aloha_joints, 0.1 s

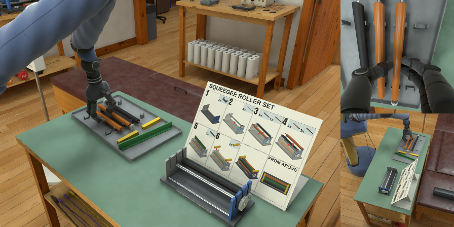R joints -36 133 16 126 -50 6 6, 611 -438 834, 8 -6 -99, -81 57 -10, 16, tips 0 -20 176, 15 19 178, -15 19 178. Torso joints 558. Base. Camera -484 -975 1548, 84 18 -51, 20 -98 -1
[-0.626, 2.320, 0.287, 2.201, -0.865, 0.110, 0.101, 0.11, 0.000, -0.020, 0.176, 0.015, 0.019, 0.178, -0.015, 0.019, 0.178, 0.558, 0.000, 0.000, 0.000]

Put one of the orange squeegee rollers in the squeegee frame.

[-0.626, 2.320, 0.287, 2.201, -0.865, 0.110, 0.101, 0.01, 0.000, -0.001, 0.168, 0.015, 0.003, 0.172, -0.015, 0.003, 0.172, 0.558, 0.000, 0.000, 0.000]
